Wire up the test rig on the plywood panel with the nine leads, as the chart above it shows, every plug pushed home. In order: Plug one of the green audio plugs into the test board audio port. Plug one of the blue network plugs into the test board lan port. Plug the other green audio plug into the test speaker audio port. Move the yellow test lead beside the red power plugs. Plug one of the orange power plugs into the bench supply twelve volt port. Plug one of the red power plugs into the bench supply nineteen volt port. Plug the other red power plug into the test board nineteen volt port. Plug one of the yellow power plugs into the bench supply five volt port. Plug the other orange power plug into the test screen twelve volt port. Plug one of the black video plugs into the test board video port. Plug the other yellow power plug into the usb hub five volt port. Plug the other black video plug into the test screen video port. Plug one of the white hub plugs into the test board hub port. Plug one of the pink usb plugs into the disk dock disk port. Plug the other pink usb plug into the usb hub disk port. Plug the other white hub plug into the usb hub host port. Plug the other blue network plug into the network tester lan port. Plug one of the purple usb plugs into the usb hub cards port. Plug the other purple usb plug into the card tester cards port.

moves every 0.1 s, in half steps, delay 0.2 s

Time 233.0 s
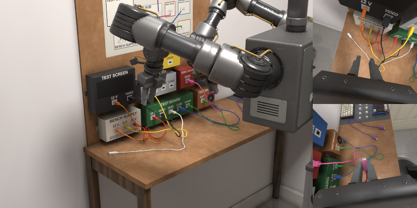C519 R555646703537582544577500437015e565543693 L485637648481597518569500572026e476550582

R461484499500466500500
R436472496500444500500
R423466495500432502500
R421470494500428502500
R421482496500428502500e504488491
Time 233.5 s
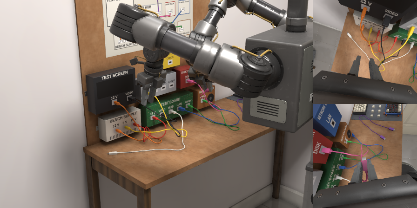C519 R545642703522582553593500463015e565539687 L485637648481597518569500572026e476550582

R421492496500428502500e503498503
R421500498500428502500e504504519
R423500495500428502500e508510533
R425502495500430500500e511518549
R423502497500432502500e516524562
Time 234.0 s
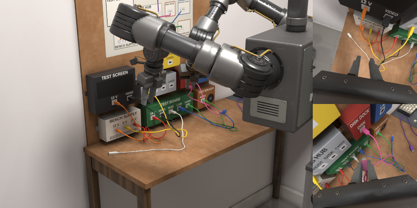C519 R526640701486582556597500524015e566538688 L485637648481596518569500572026e476550582

R423504503500436502500e518524561
R431508512500450502500e516526554
R450514522500470500500e511532547
R467514524e505536540
R485508516e501524524
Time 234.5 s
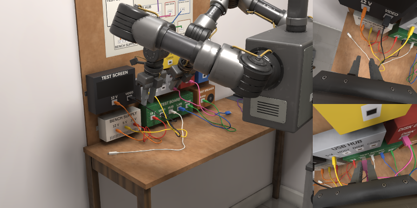C519 R508642704462581544576500565015e569544701 L485637648481596518569500572026e476550582

hold
hold
hold
hold
hold
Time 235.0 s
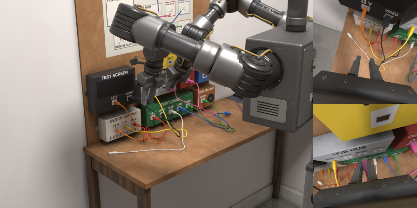C519 R507642705462581544576500565015e569547704 L485637648481596518569500572026e476550582

R498500502
R495500505
R493500506
R492500508
R492500510
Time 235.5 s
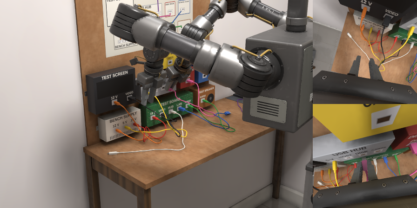C519 R506642706462581544576500565015e569547704 L485637648481596518569500572026e476550582

R492500510
R492500510
R492500510
R490500510
R489500513500500502500
